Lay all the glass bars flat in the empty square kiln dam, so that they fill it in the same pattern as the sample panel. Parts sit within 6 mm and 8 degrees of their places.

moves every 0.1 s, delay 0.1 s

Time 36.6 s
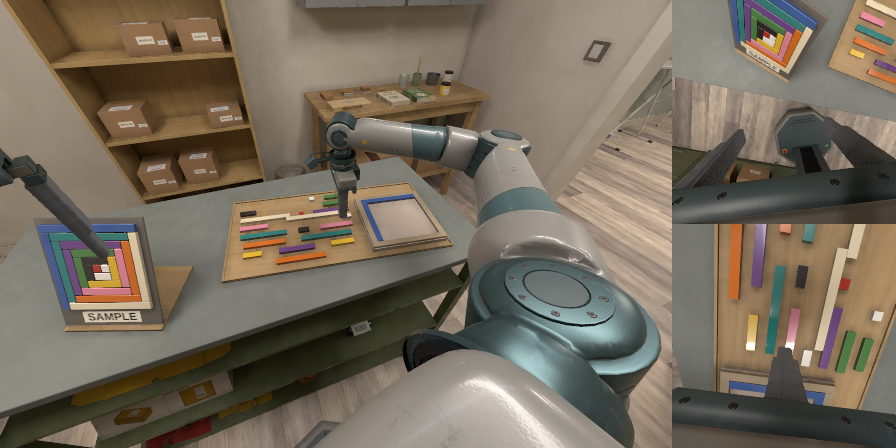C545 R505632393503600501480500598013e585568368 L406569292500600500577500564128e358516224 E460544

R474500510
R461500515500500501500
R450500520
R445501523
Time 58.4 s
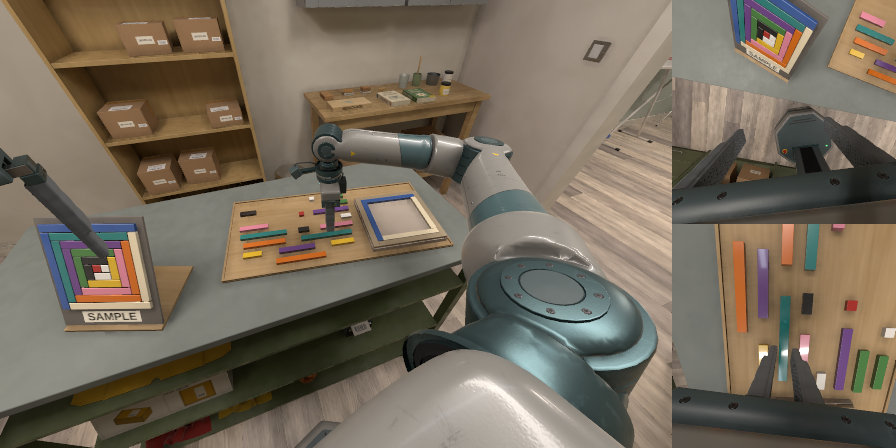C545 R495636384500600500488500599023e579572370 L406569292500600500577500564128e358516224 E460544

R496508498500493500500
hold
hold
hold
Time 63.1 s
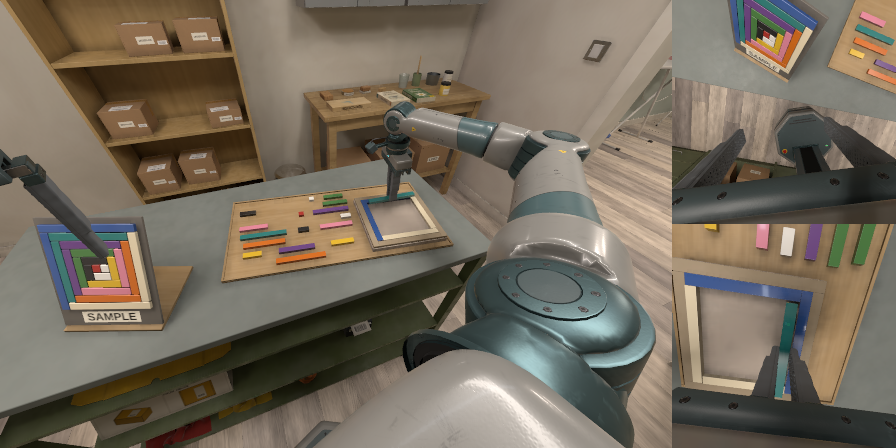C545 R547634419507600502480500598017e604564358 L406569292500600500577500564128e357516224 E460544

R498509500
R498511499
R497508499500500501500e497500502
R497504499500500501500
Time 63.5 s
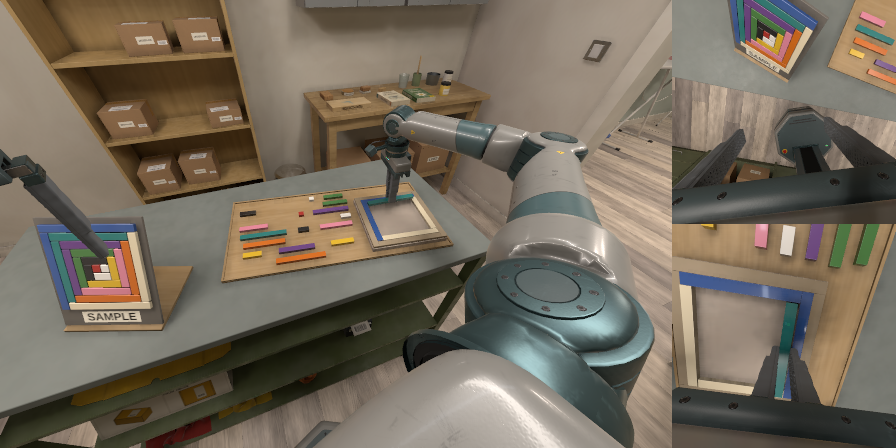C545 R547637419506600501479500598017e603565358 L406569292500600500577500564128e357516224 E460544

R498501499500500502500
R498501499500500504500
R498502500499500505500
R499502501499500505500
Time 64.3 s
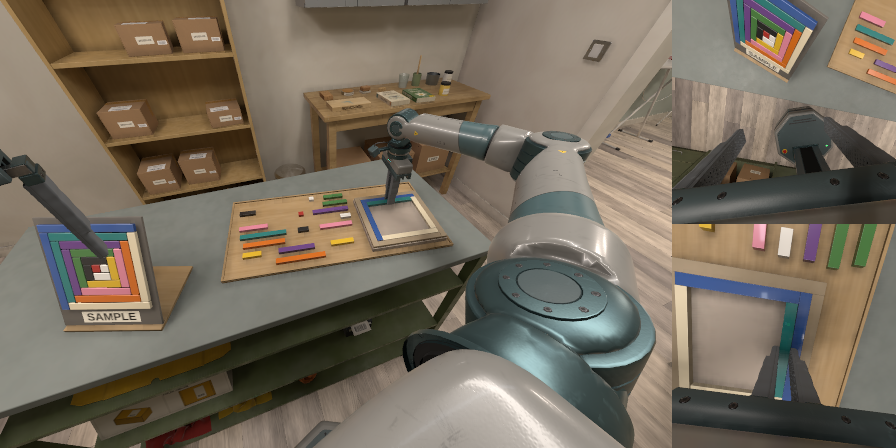C545 R546639420500600500479500598017e604564358 L406569292500600500577500564128e357516224 E460544

hold
hold
hold
R499498500
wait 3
R499498499501500500510
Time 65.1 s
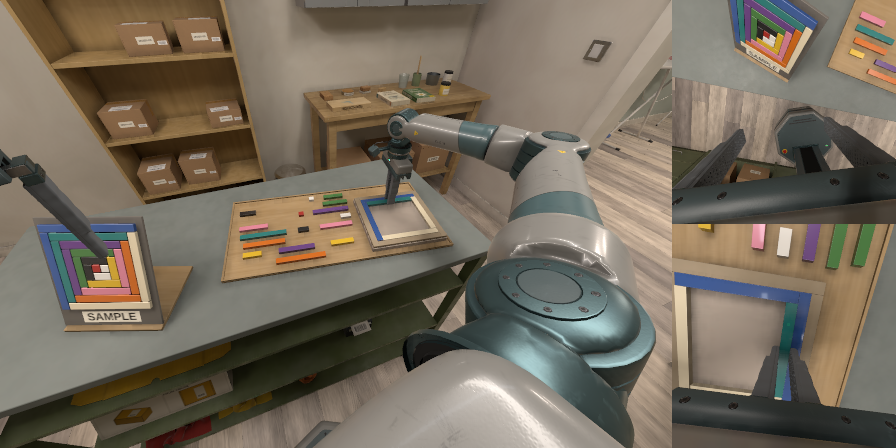C545 R546639420500600500480500598017e604564358 L406569292500600500577500564128e357516224 E460544

R499498499501500500506
hold
hold
hold
R500499499
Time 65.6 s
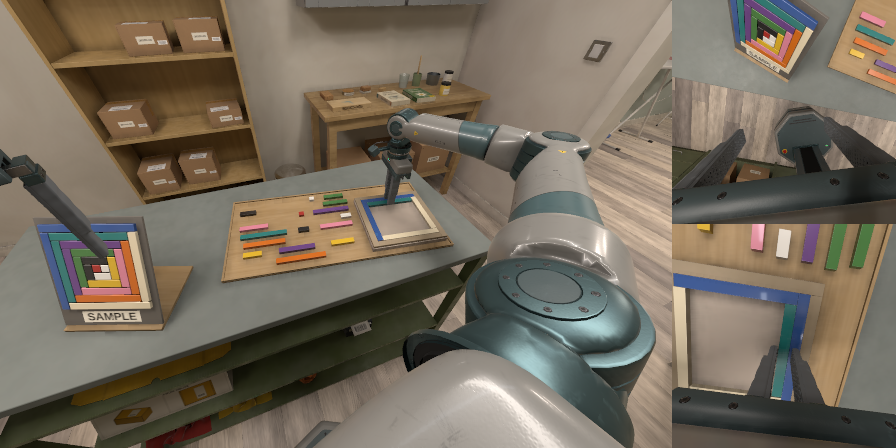C545 R546639420500600500480500598023e604564358 L406569292500600500577500564128e357516224 E460544

hold
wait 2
R493487496
R485477493
R467475487
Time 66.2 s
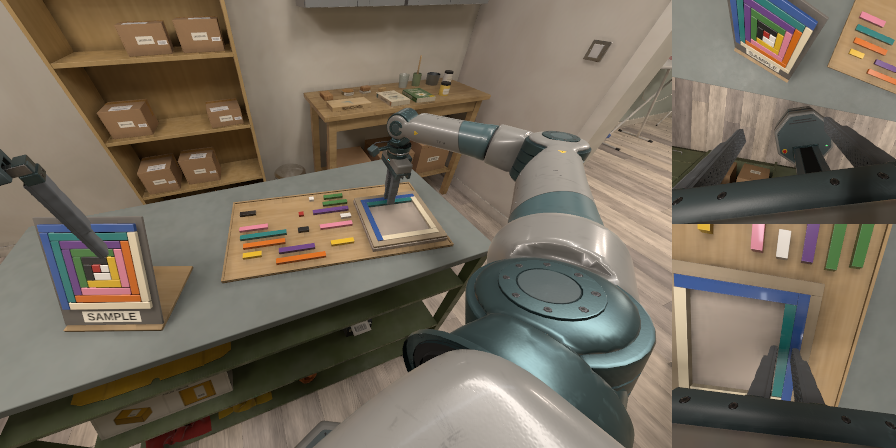C545 R545638420500600500480500598023e604564358 L406569292500600500577500564128e357516224 E460544

R452481481
R437489476
R430494474
R426497473
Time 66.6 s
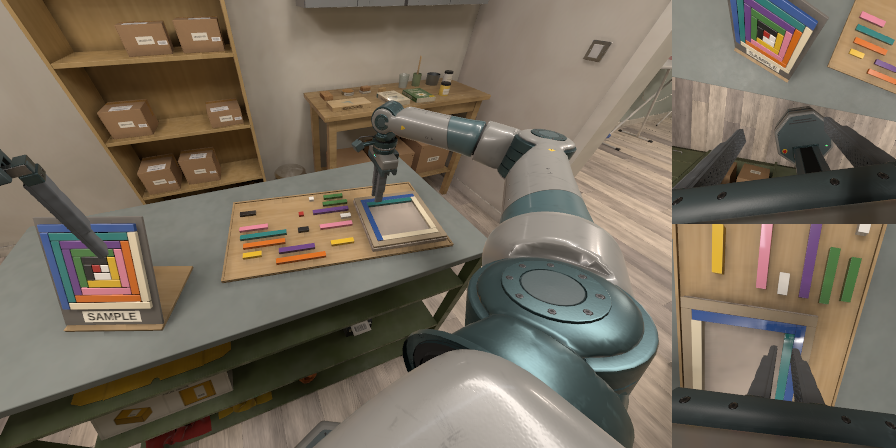C545 R532632415500600501480500598023e599565361 L406569292500600500577500564128e357516224 E460544

R425498472
R424498471e449509522
R424498471
R424499471
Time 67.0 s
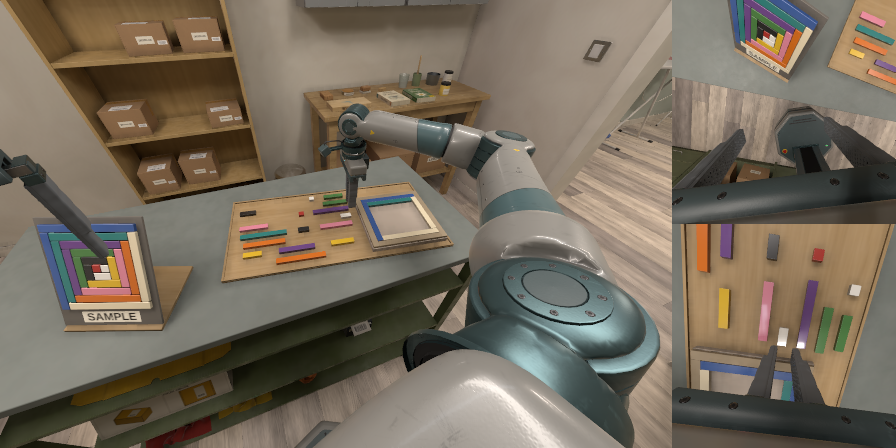C545 R506632406501600501480500598023e583569369 L406569292500600500577500564128e357516224 E460544

R424499472
R424499472
R424499472
R424499471
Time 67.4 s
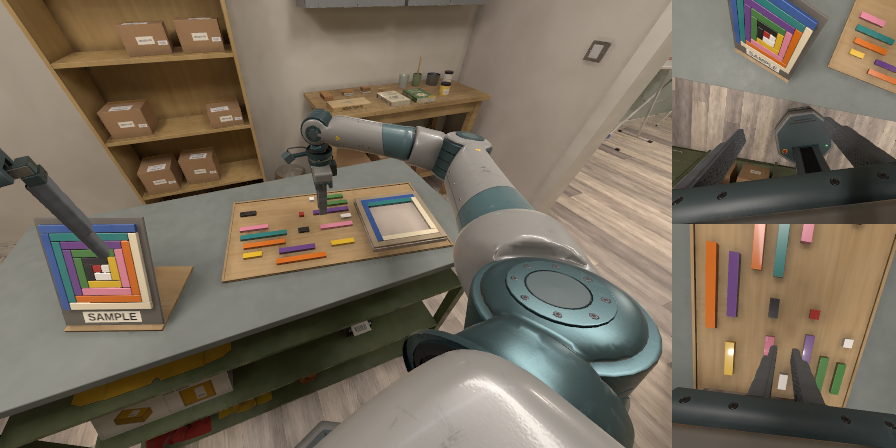C545 R486633399501600500480500598023e569571373 L406569292500600500577500564128e358516224 E460544

R424498471
R424498471
R425499472
R429505473
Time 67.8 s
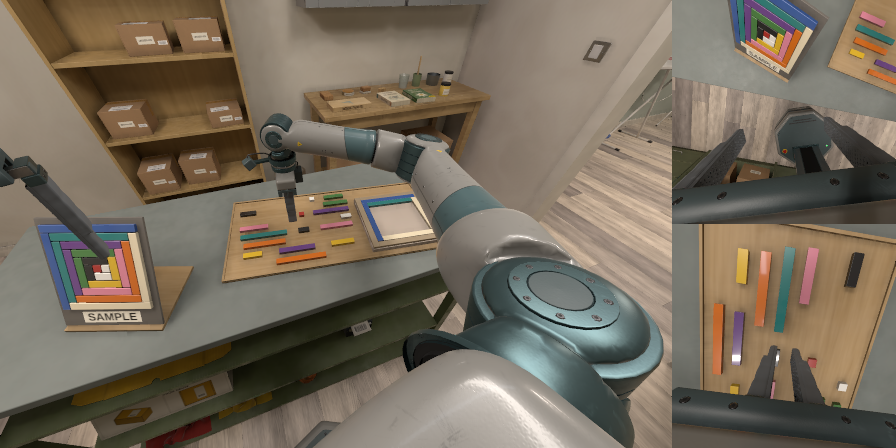C545 R463633390501600500480500598023e549573375 L406569292500600500577500564128e358516224 E460544

R437512476
R455518482500499501500
R473520489
R488515494
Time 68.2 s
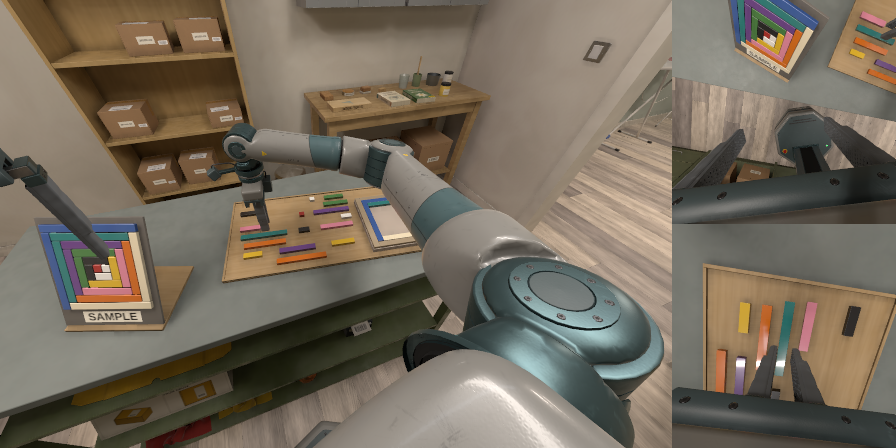C545 R444637383501600500479500598023e529576374 L407569292500600500577500564128e358516224 E460544

R496509497
hold
hold
hold
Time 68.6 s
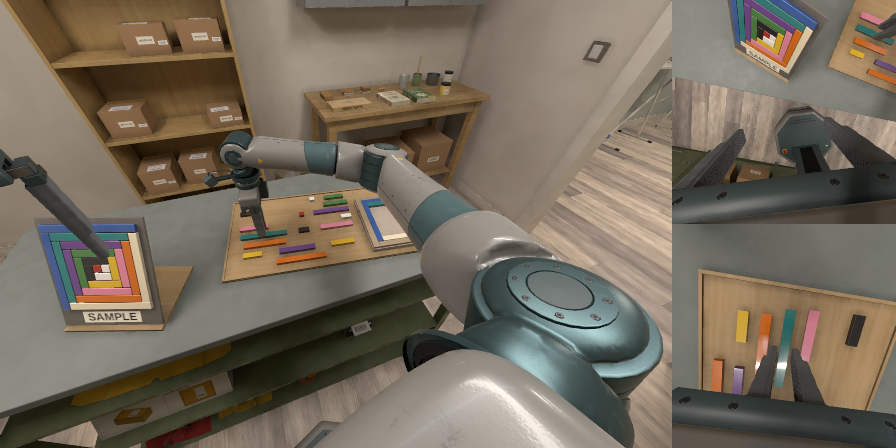C545 R443640383500600500479500598023e527578373 L407569292500600500577500564128e358516224 E460544

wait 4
R502499500
hold
hold
hold
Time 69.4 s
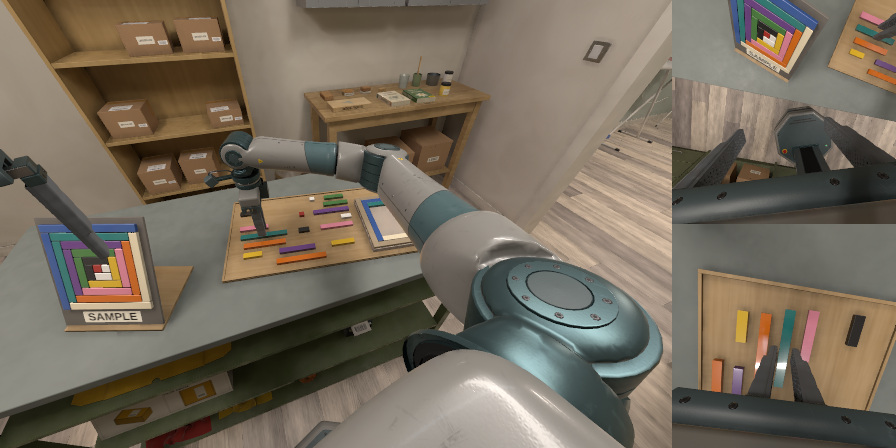C545 R443640383500600500479500598023e528578373 L407569292500600500577500564128e358516224 E460544

hold
R501503499500501500500
R501507499500502500500
R502510499
R501511499
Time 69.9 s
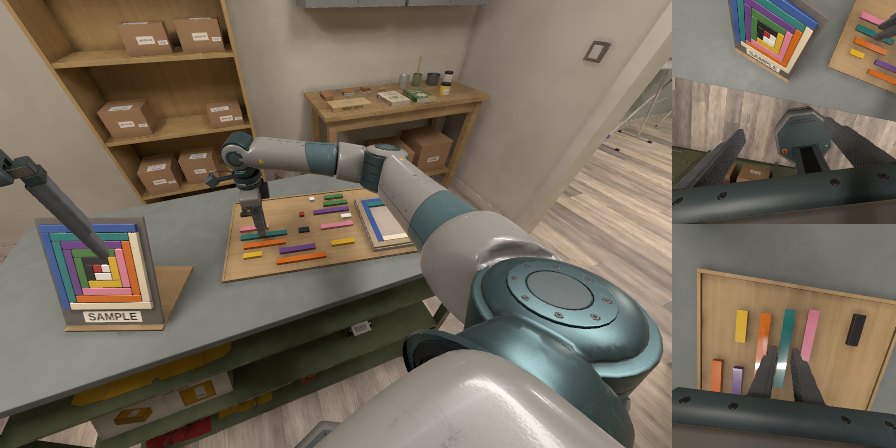C545 R443640383500600500480500598023e528578373 L407569292500600500577500564128e358516224 E460544

R501508499
R501505499
hold
R500500499500500500477
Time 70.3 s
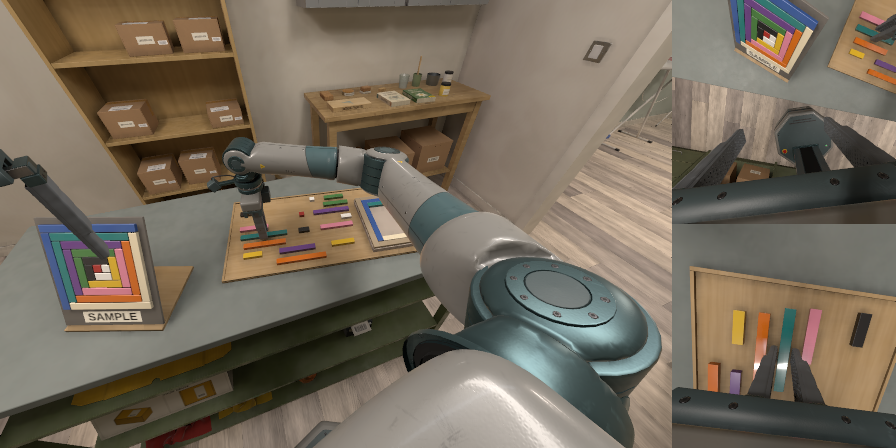C545 R444644383500600500481500598023e528580373 L407569292500600500577500564128e358516224 E460544

hold
hold
hold
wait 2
R501484499
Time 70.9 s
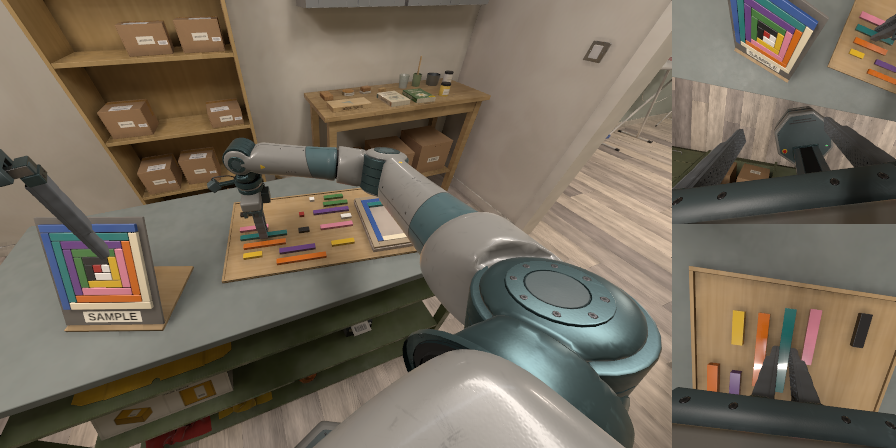C545 R443644383500600500481500598017e528580373 L406569292500600500577500564128e358516224 E460544

R503471499500501500500
R513462501500508500500
R528464502499516500500
R543474505499523499500
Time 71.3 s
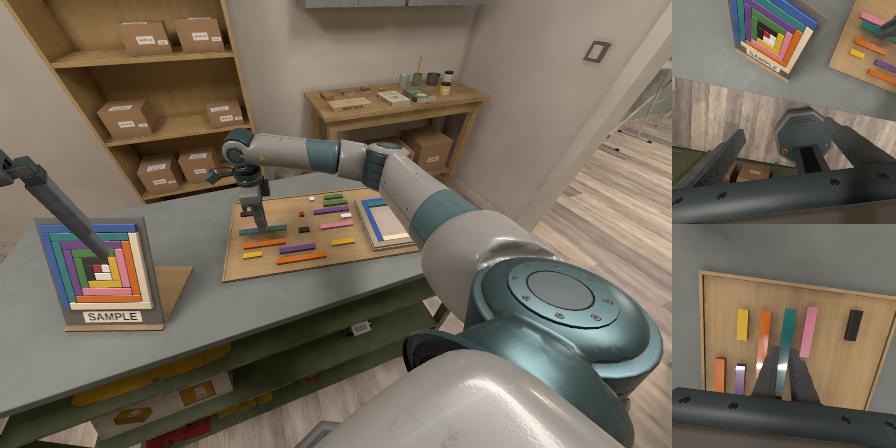C545 R445637383500600500484500599017e529577374 L407569292500600500577500564128e358516224 E460544

R554485506498526499500
R561493508498528499500
R563497507497528499500e557497500
R564498508498528499500
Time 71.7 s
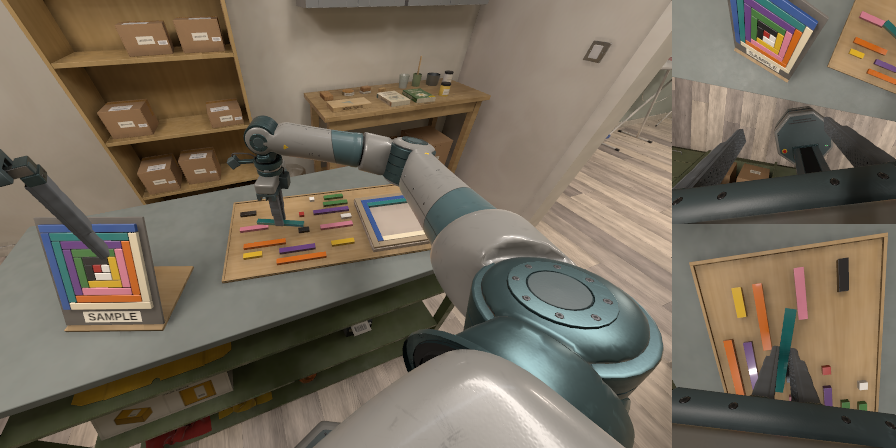C545 R460632386500600498511502599017e542575375 L407569292500600500577500564128e358516224 E460544

R564498507498528498500
R564499507498528498500
R563499507498528498500
R563499507498528498500
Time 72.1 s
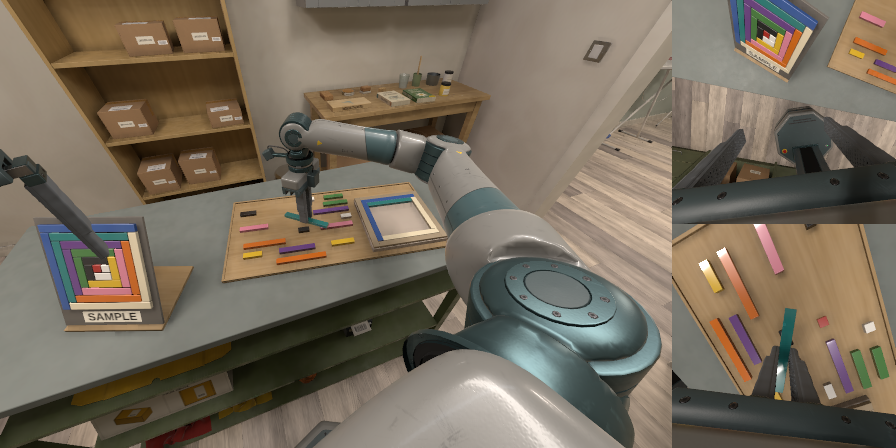C545 R480631388501600496540503592017e560573374 L406569292500600500577500564128e358516224 E460544

R563499508498528498500
R564499507498527498500
R564498507498527497500
R564498507498527497500
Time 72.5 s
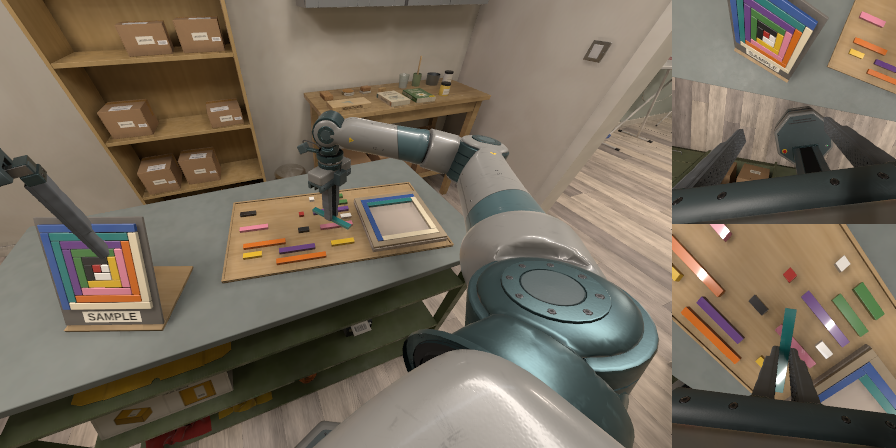C545 R499632391501600494565504576017e577572370 L406569292500600500577500564128e358516224 E460544

R563498507498528497500
R563498507499528497500
R562498507499528497500
R559499507499528497500
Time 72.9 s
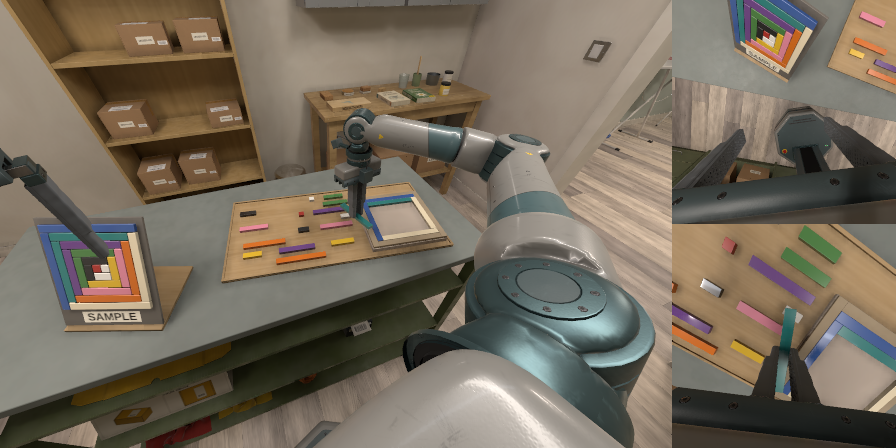C545 R520632394502600492586503551017e596568363 L406569292500600500577500564128e357516224 E460544

R552499506499527497500
R538503504500524497500
R523507502502520498500
R511507500502513498500
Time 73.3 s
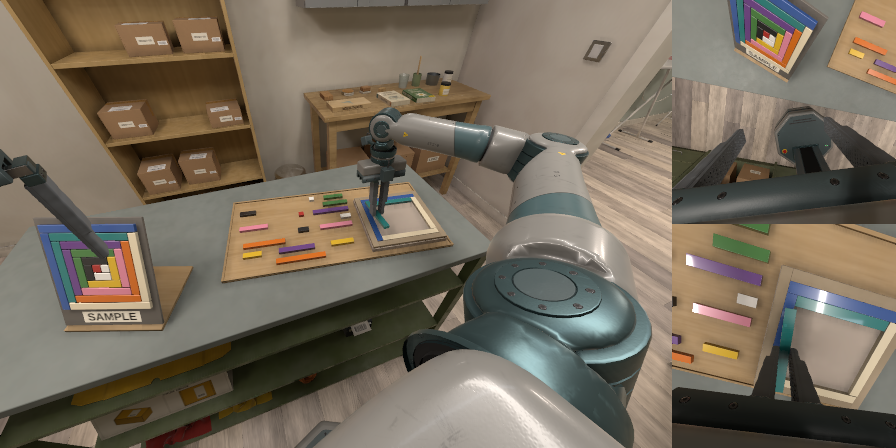C545 R533632396502600490596501529017e604565358 L406569292500600500577500564128e357516224 E460544

R504505499502507499500
hold
hold
hold
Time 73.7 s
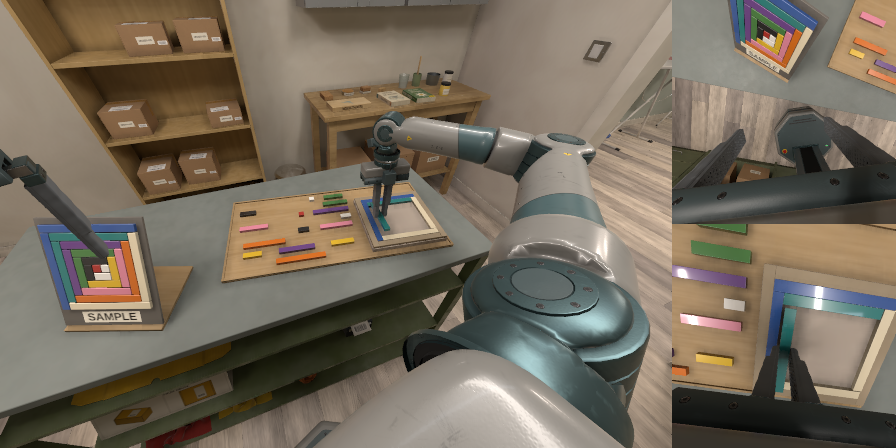C545 R535634396502600492598500521017e606565357 L406569292500600500577500564128e357516224 E460544

hold
hold
hold
R499498498
hold
R499498498500501500500
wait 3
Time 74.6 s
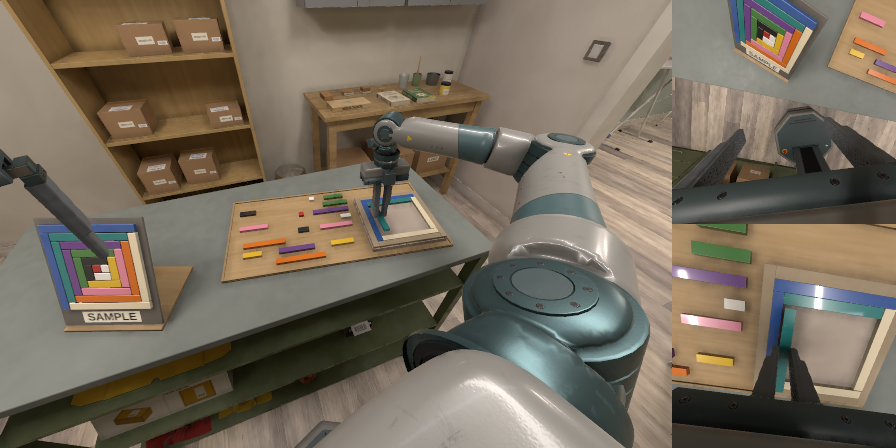C545 R534634396502600492598500520017e606565357 L406569292500600500577500564128e357516224 E460544

R499501500
R499504500501500501500
R499508500
R499510500502500501500
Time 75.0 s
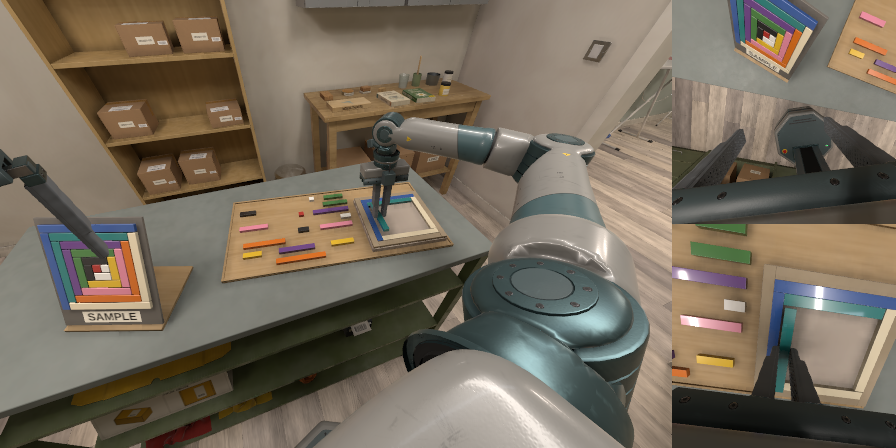C545 R534635396502600492598500520017e606565357 L406569292500600500577500564128e357516224 E460544

R499508500
R499505501
R499503501502500500500
R499502500504500500500
